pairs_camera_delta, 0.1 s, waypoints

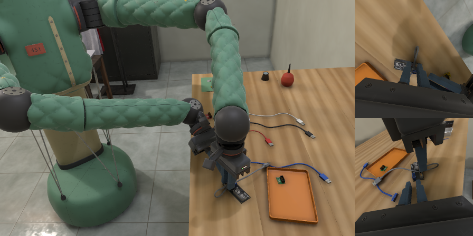R 142 149 906, 48 82 -30, -85 37 -37, 13. L 144 182 846, 6 80 59, -52 -48 70, 16. Camera 711, -8 -79 -61

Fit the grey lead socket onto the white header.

R: position x=+0 y=+0 z=+0 rotation rx=+0.0 ry=+0.0 rz=+0.0 | L: position x=+0 y=+4 z=+2 rotation rx=-0.2 ry=+0.1 rz=+0.2 grip=-16
